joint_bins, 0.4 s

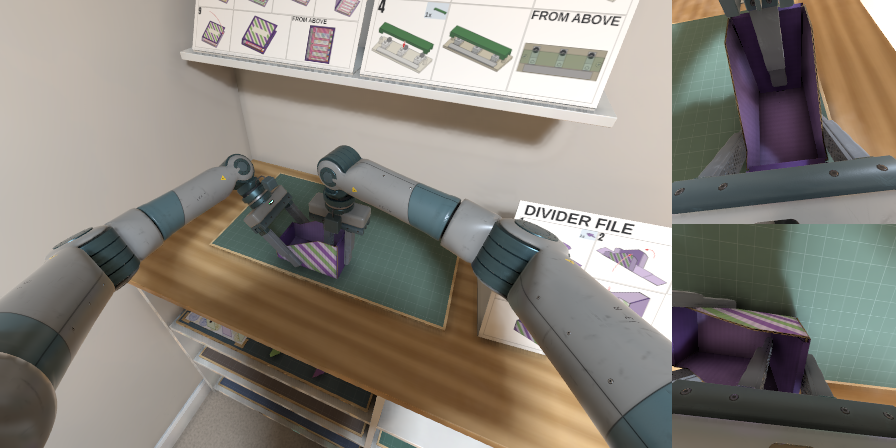R joints 70 -2 -76 66 -114 94 78, 652 103 46, 0 0 -100, -24 -97 0, 36. L joints 57 35 -58 64 -77 83 -86, 677 196 28, -16 -65 -74, -97 24 0, 91. Torso joints 769. Base. Head 10 43. Camera 139 17 648, 71 13 -69, 18 -98 0

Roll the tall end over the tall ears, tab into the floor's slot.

128 130 128 131 128 129 129 49 128 128 128 129 128 128 128 181 128 128 128 128 128 128
